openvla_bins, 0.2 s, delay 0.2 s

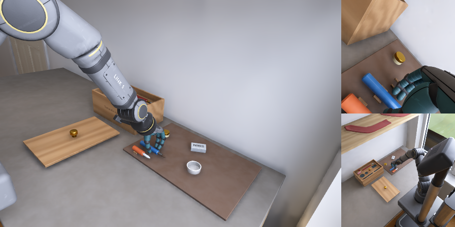R -59 118 733, -9 88 46, 64 -31 71, 25, tips 12 21 105, 17 59 105, 3 58 106. Base. Camera 472, 9 -88 -46

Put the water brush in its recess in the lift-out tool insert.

128 128 128 128 128 128 47 128 133 128 128 125 128 128 123 128 128 128 128
